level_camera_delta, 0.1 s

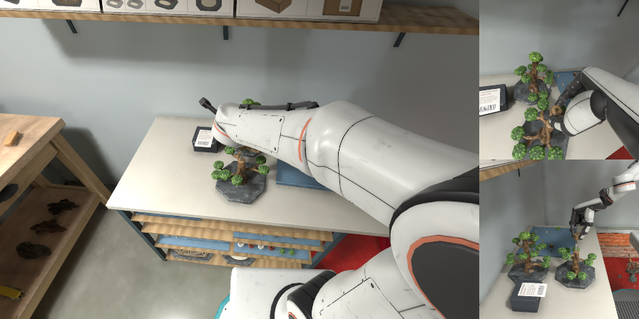R 10 538 538, -23 94 26, 71 -2 70, 10, tips 22 44 177, 22 88 178, 10 64 89, -15 60 80, -31 59 72. Base. Camera 786, 0 76 65, 100 0 0

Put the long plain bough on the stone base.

R500505500500500500490t501514496i501488496m500500500r500500500l501500500 B500500500
